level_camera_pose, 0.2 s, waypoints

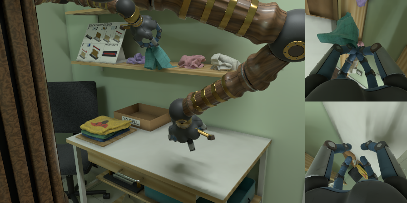R 134 458 1032, 18 65 74, -96 27 -1, 46, tips 0 -33 179, 33 0 179, 0 33 179, -33 0 179. L 8 78 1357, 42 56 71, -44 -56 70, 3, tips 0 14 175, 12 -1 173, 0 -9 172, -9 2 172. Base. Camera 617, -1 28 96, 100 4 0
R533615508518565574404527499046t500500500i500500500m500500500r500500500 L502520589542556571456444570003t500500500i500500500m500500500r500500500 B500500500

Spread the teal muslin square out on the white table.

L500520584545557569458445572000t500486491i479501486m500520486r519498487
